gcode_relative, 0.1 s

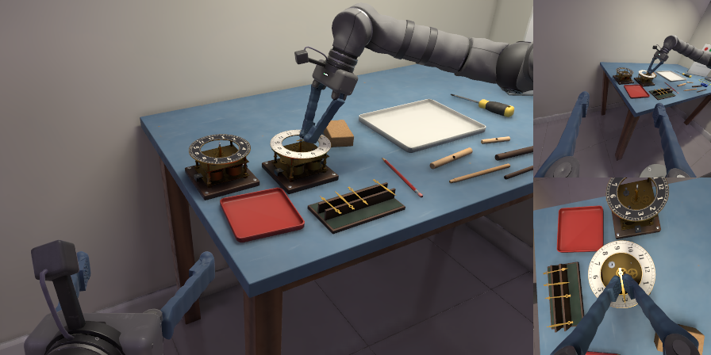R 583 -330 94, 21 34 -92, 86 -51 0, 3. L 480 265 216, 50 -83 -26, -86 -52 1, 124. Camera 159 519 578, 45 -72 -53, -85 -53 0

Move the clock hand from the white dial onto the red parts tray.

T1 G91 G1 X-0.1 Y1.1 Z8.8 A0.0 B0.0 C0.0 S0.1
